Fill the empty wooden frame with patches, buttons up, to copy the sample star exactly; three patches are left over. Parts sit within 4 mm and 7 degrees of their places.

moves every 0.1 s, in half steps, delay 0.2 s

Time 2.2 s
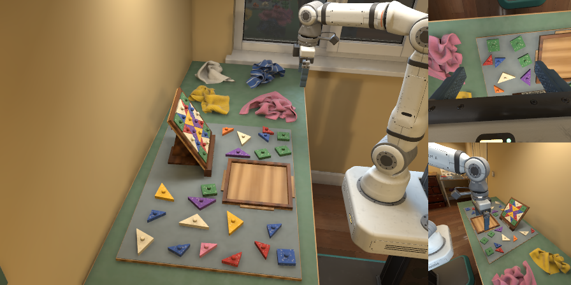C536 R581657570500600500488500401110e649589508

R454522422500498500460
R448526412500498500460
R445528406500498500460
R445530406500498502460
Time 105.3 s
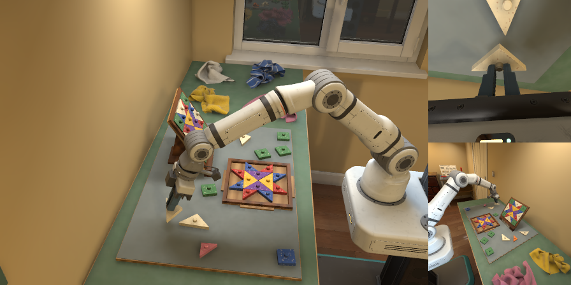C536 R473710461463593493521500402011e577624487

R575500574500510498500
R575500574500510498500
R575500574500510498500
R575500574500510500500
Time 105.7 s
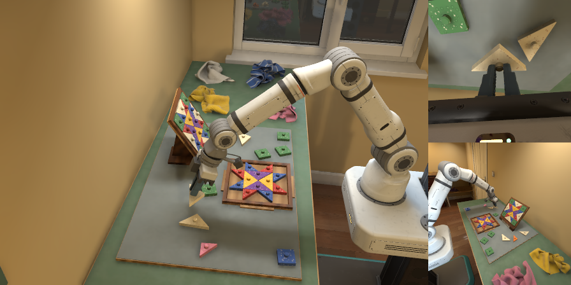C536 R490710477463593495513500401011e589611494

R575500574500510500500
R577500574500510498500
R574504571500510498500
R567508566502510498500
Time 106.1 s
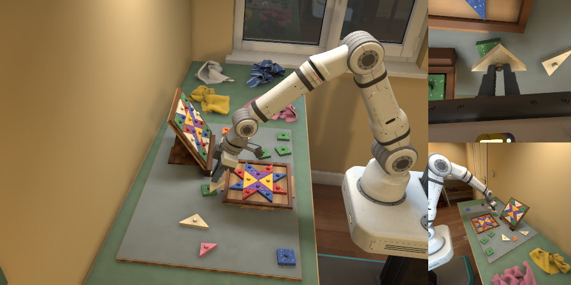C536 R506710494462593497506500400011e601602501

R553516553502508498500
R538524536
R522522521500502500500
R508510510500502500500
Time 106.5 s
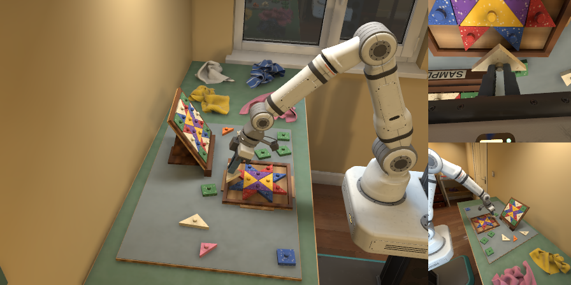C536 R519713507463593500500500400011e610598506

R502502502
R500500500
hold
hold
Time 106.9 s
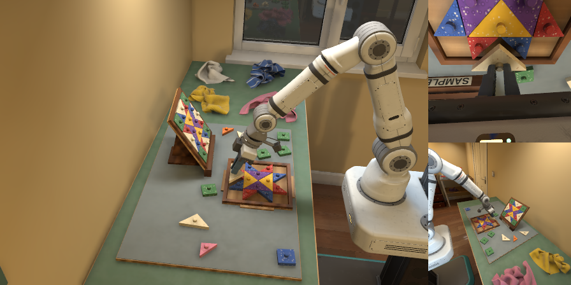C536 R521715508463593501499500400011e611597507

hold
R498512500
R498524498
R498528498
R500524500
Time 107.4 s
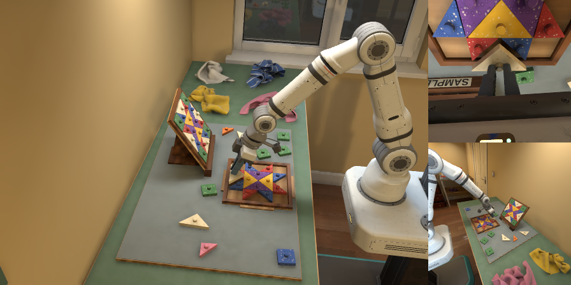C536 R521716508463593501499500400011e610598507

R502516500
R502510500
R502506500
hold
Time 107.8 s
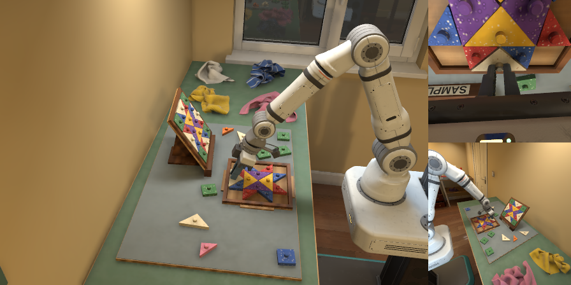C536 R520721508463593501499500400011e606599507

hold
R500502500500500500514
hold
hold
hold
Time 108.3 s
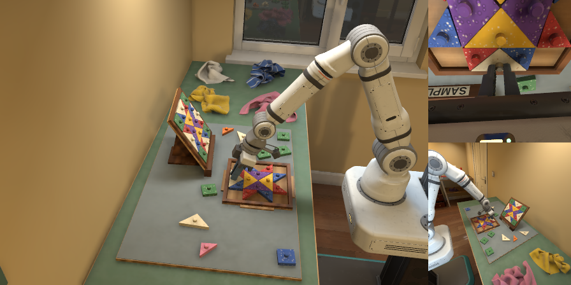C536 R521721508462593501499500400011e606599507

hold
hold
R500490500
R500472500
R496460491500504498500
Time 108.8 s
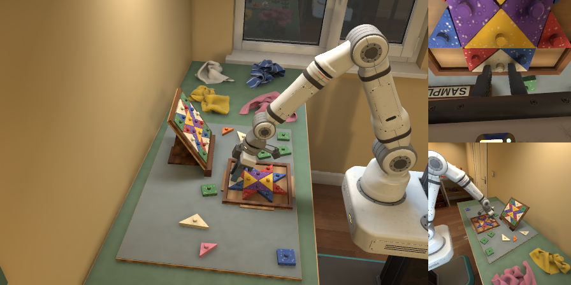C536 R521722508463593501499500400025e606600507

R484458477499508494500
R470468455500514490500
R459480439499520485500
R453490428497524483500
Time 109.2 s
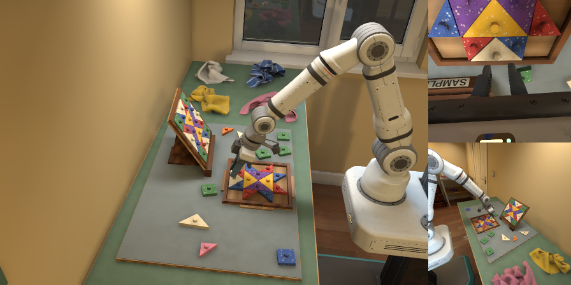C536 R519714506464593501496500400025e609598506

R450496421497526483500
R449498419495526483500
R449500417495526483500
R449502419493526484500
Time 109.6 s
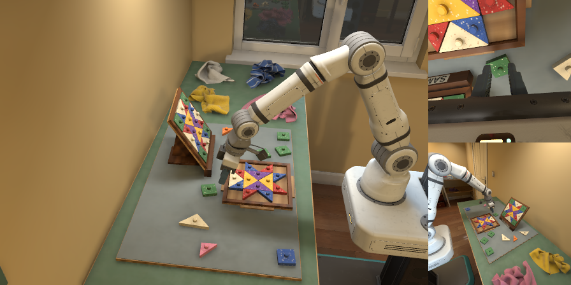C536 R510711491476597506479500402025e600603499

R449504417493526484500
R452506421493524484500
R455512426492522486500
R463518440492518490500
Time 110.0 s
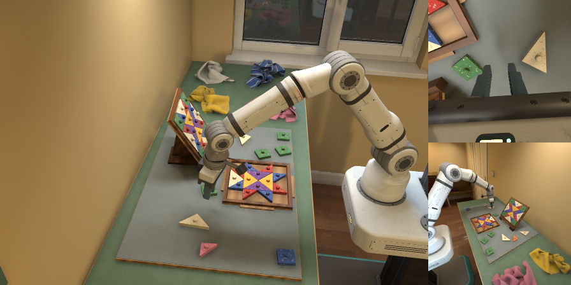C536 R499712473490599505460501408025e586614491

R474526458493512493500
R484524477496508497500
R494512491498504500500
hold
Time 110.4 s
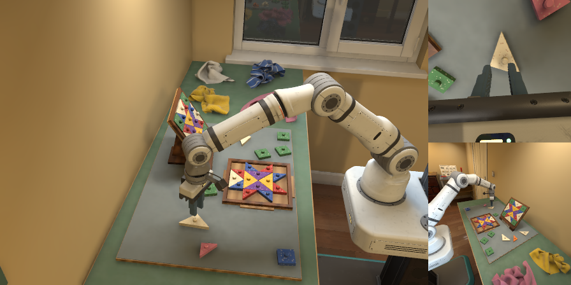C536 R491715460500600501448501415025e575627484

hold
R500500500
hold
hold
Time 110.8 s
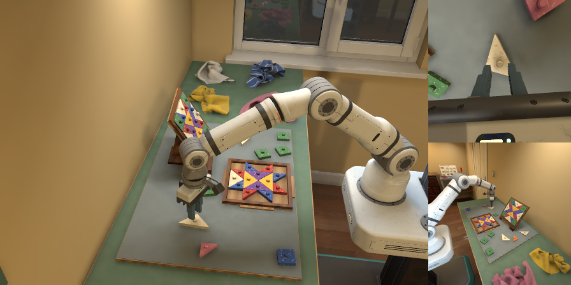C536 R490717458500600500446500416025e574628484

R500516500
R500532500
R500532500
R500522500
R500510500
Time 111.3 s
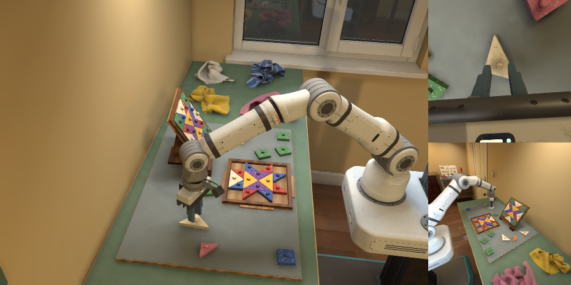C536 R490719458500600500447500416025e573630484

hold
R502500500
hold
hold
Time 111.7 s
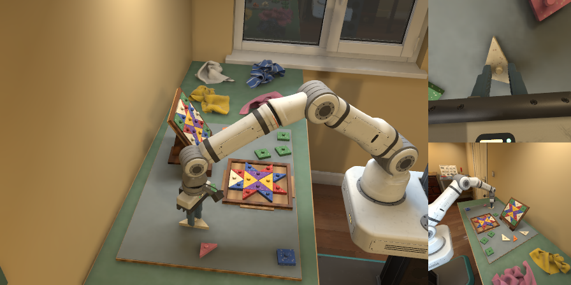C536 R490724458500600500447500416025e572631483

hold
R500498500500500500482
hold
R500500500
hold
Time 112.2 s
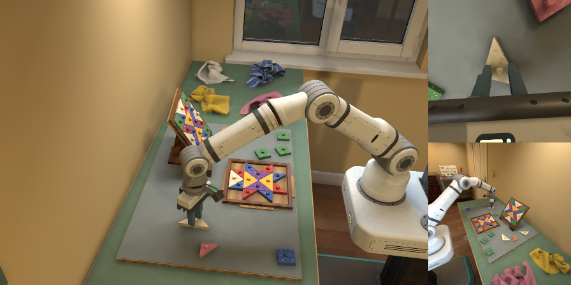C536 R490724458500600500447500416023e572631483

hold
hold
R500486500
R500462500
R511448506500492500500
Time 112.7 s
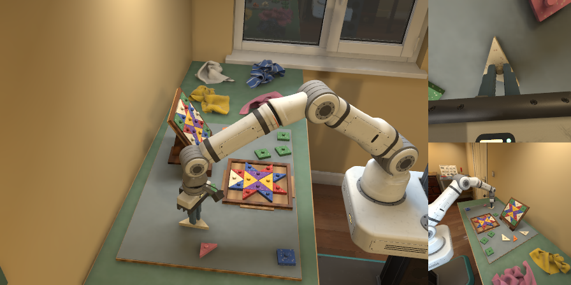C536 R490723458500600500446500416011e572631483

R529450518500482500500
R549460530500470500500
R570474540500456500500
R582486549500448498500
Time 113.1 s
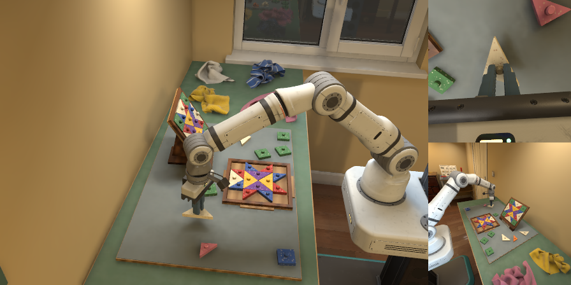C536 R494714461500600500455500411011e576625485

R588492552500446498500
R589496554500444498500
R591498555500442498500
R591498555500442498500
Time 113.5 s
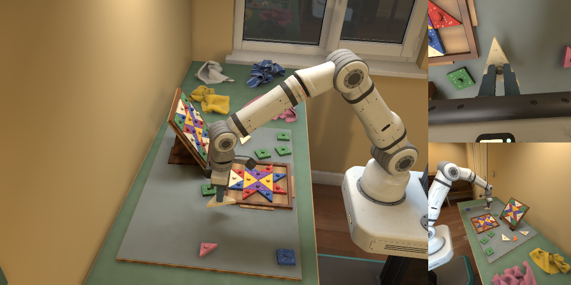C536 R512711472500600500492500400011e590611491

R590498552502442500500
R590498552502442500500
R591500555500442498500
R591500555500444498500
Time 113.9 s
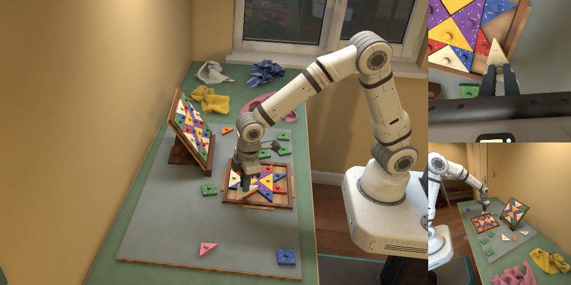C536 R529711482500600500530500405011e605601497

R589500554500444498500
R586502551502446498500
R579508546502450500500
R564516537500458500500
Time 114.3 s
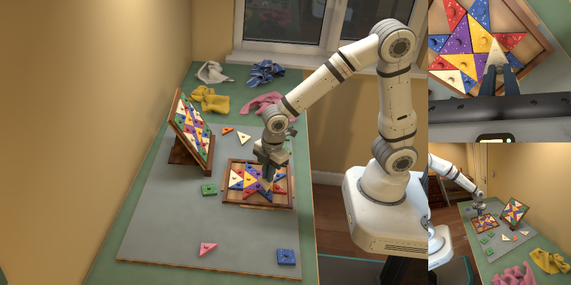C536 R551711496500600500571500429011e620594503

R546524527500470498500
R525522517500482498500
hold
R504502501
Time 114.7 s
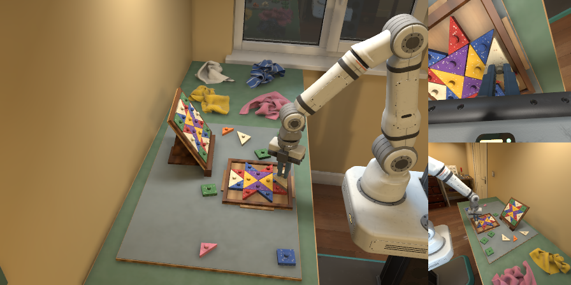C536 R563715503500600500587500451011e629592505

hold
R500500500
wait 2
R500510500
R500522500
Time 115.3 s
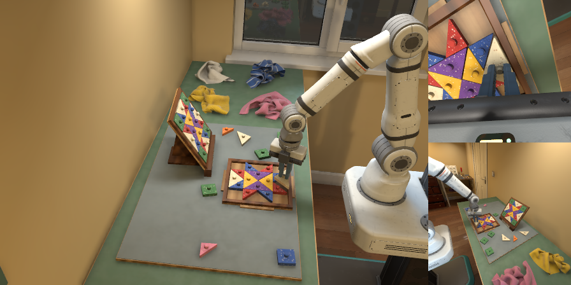C536 R564716504500600500588500453011e629592506

R500526500
R498522502
R498516502
R498512502
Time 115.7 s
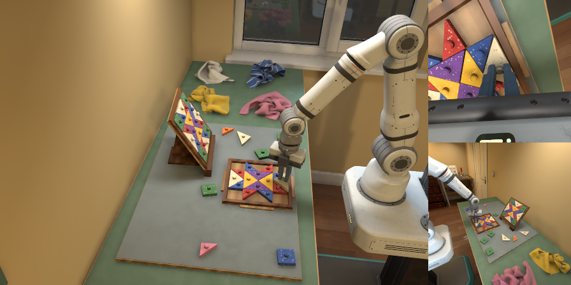C536 R564720504500600500588500452011e626592506

hold
hold
R500500500500500500515
hold
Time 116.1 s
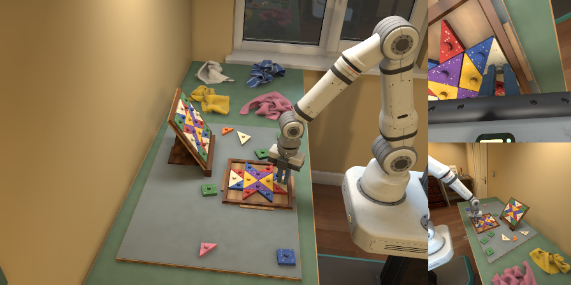C536 R563722504500600500588500452011e623593506

hold
hold
hold
hold
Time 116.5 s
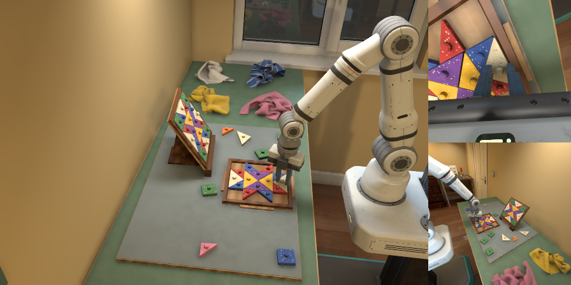C536 R563722504500600500588500452022e623593506

R500498500
R500482500
R499466504
R492458521
R481458543500502500500
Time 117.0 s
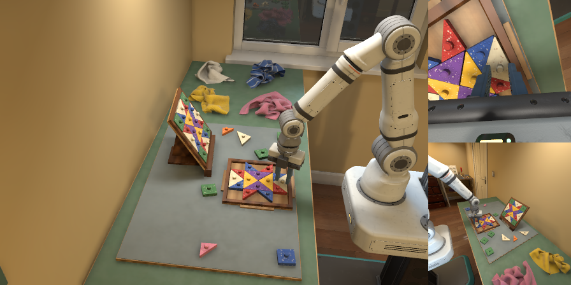C536 R563720504500600500588500452026e625593506

R473470566
R466482581
R462492592502502500500
R458498598502504500500
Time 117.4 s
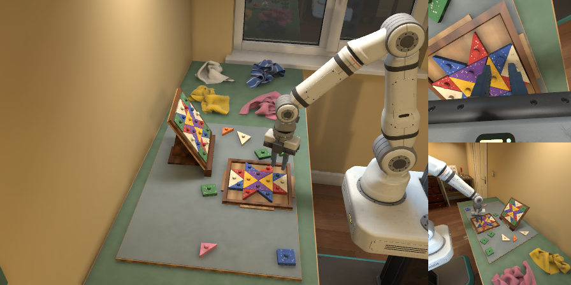C536 R559712514500600500588500452026e628592508

R458500600
R458500600500502500500
R458500600502502500500
R458502600502504500500
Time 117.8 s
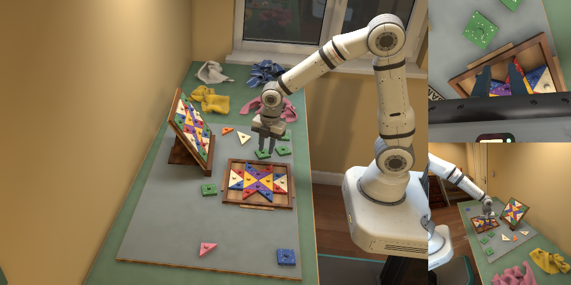C536 R549711535500600500587500450026e620594514

R458502598
R458504598502502500500
R462508590502502500500
R468514579
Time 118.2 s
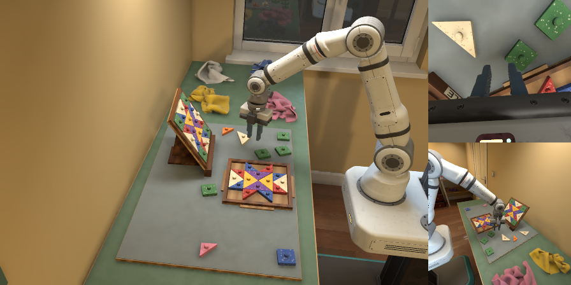C536 R540712556500600500586500448026e610599524

R476522561500502500500
R484528540
R490518518
R497506506
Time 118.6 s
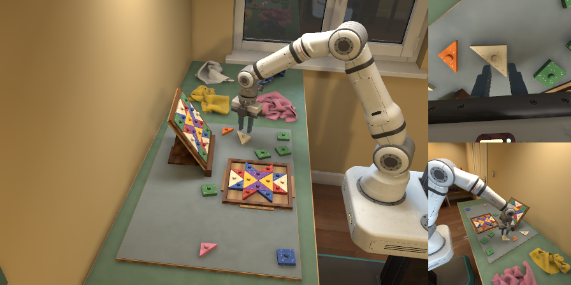C536 R533715572500600499585499447026e602606533

hold
hold
hold
R500518498
R502534498
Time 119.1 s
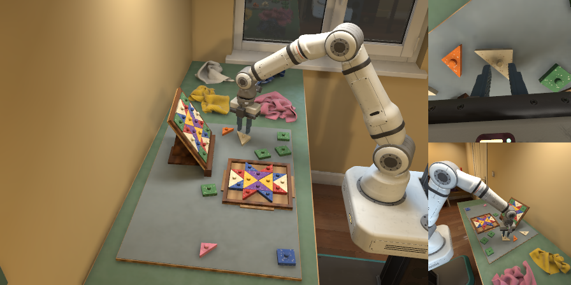C536 R533717573500600500585500447026e600608535

R502532500
R500520500
R500510500
hold
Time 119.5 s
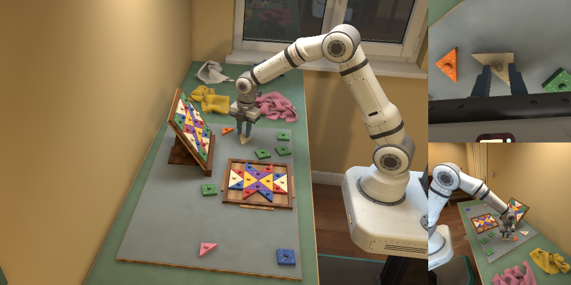C536 R533722573500600500585500447026e598609536

hold
hold
hold
R500500500502500500482
hold
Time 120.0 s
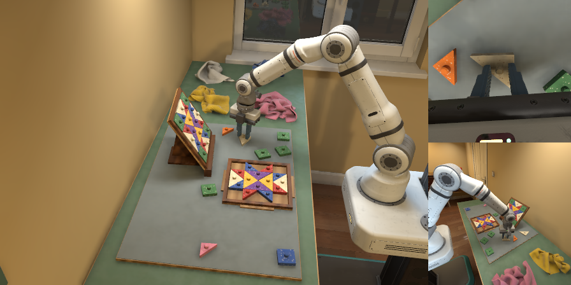C536 R533724573500600500585500447026e598610537

hold
hold
hold
hold
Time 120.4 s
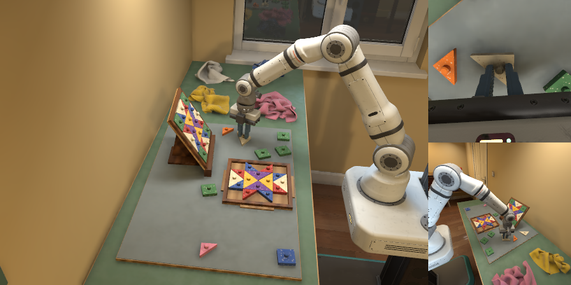C536 R533724573500600501585500447013e598610536

R500496500
R500474500500500500496
R500452498500502500500
R505446487500514500500
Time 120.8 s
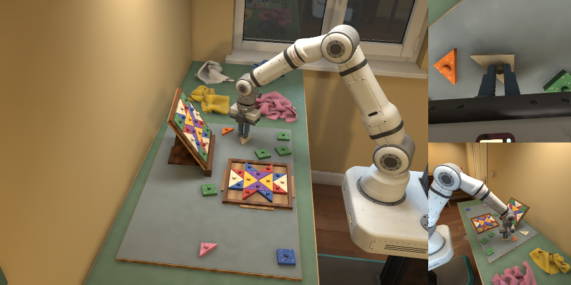C536 R533723573500600501585500447012e598610536

R507454475500528500500
R509468463500542500500
R513482454498554500500
R515490446498560500500
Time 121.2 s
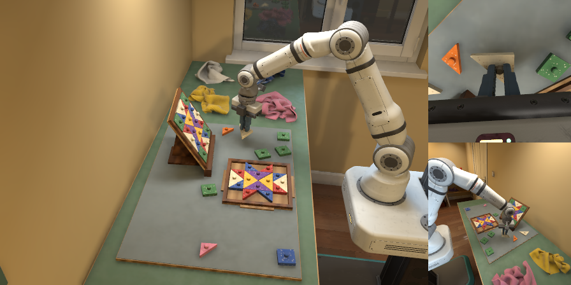C536 R534712570500600501576501435011e603605533

R513494443500564500500
R513498443500564500500
R515500444500564500500
R515500444500566500500
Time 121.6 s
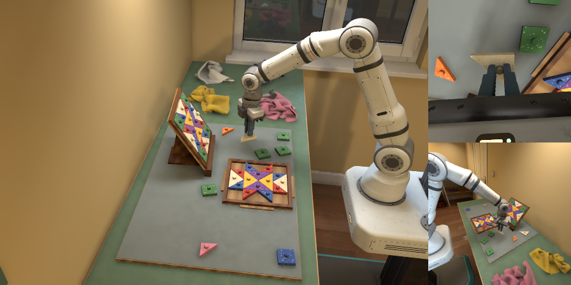C536 R537711558500600501539501408011e607602527

R515498442500566500500
R513500443498566502500
R513500445498564502500
R515500444500564500500
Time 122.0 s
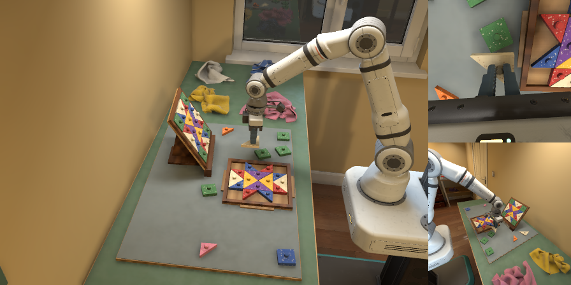C536 R540711546501600501492501400011e611599521

R515502444500564500500
R512506447500560500500
R511512455498554500500
R509520465498540500500
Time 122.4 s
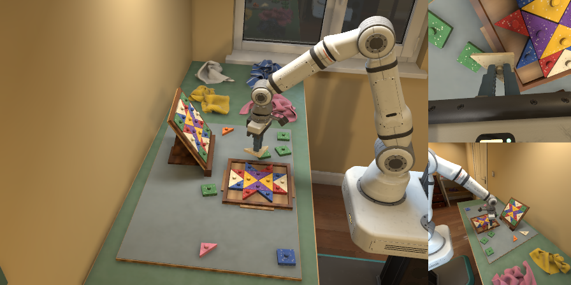C536 R544711534500600501446501416011e614596516

R507524477500526500500
R502516488500512500500
R501506496500504502500
hold
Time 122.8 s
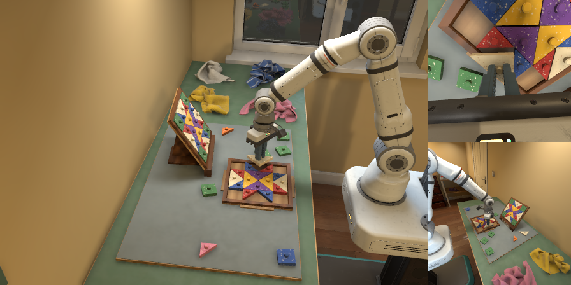C536 R545715527501600500426501433011e614596514

R500498500500500500500
hold
hold
R498512500
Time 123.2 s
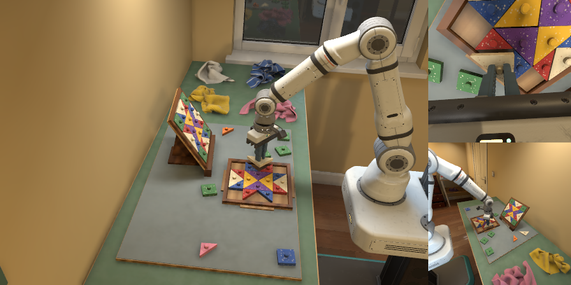C536 R545716527500600500426500433011e614596514

R496522499
R498526500
R500522500
R500516498
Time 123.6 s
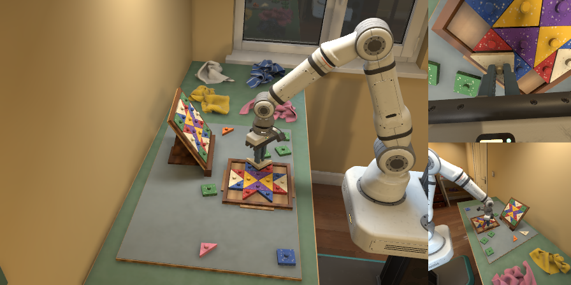C536 R545719527501600500426501433011e612597514

R500512498
hold
R500502500
hold
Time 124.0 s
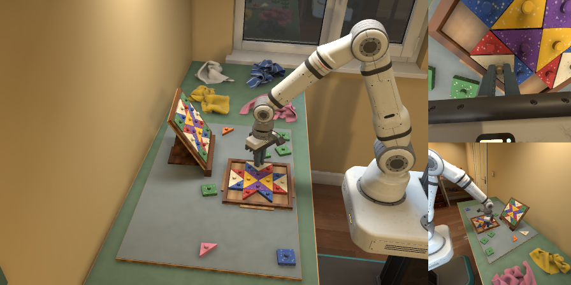C536 R545722527501600500426501433011e609598514

hold
R500500500500500500514
hold
hold
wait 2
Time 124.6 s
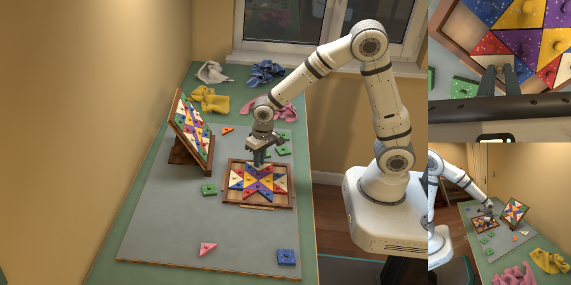C536 R545722527501600500426500433018e609598514

hold
R500490500
R500474500
R496460511
R484456531
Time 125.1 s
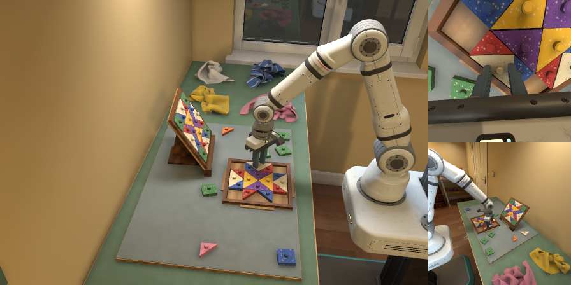C536 R545722527501600500426500433025e610598514

R469464553500502500500
R458478571
R451488584500502500500
R445494591500502500500
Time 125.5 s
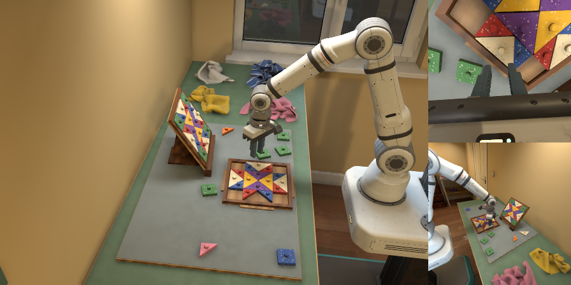C536 R541713533500600500425500433025e612597516

R441498594500504500500
R439500592
R440502590502502500500
R438500590502502500500
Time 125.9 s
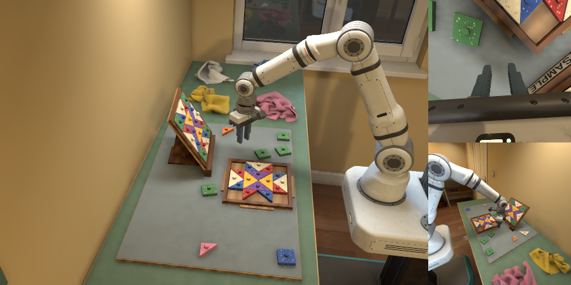C536 R529711552501600499424500435025e602604525

R434500587
R431500584502504500500
R423502579
R418502574500502502500
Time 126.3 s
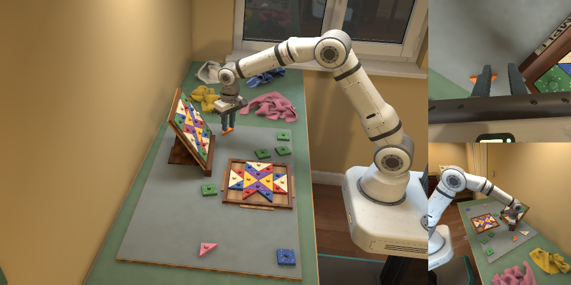C536 R515711571501600500423500436025e591614535

R417508561500502502500
R418512543
R429518521502502500500
R446526504
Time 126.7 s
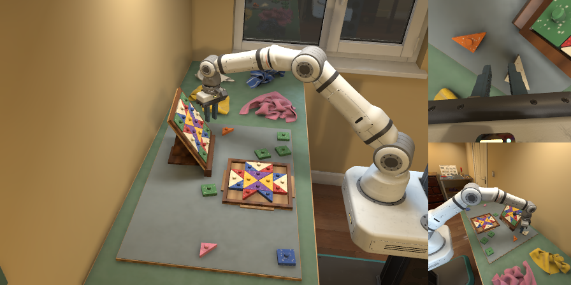C536 R497712586501600499422500438025e577633545

R468522496502502502500
R485510495
hold
R500500500500500500500
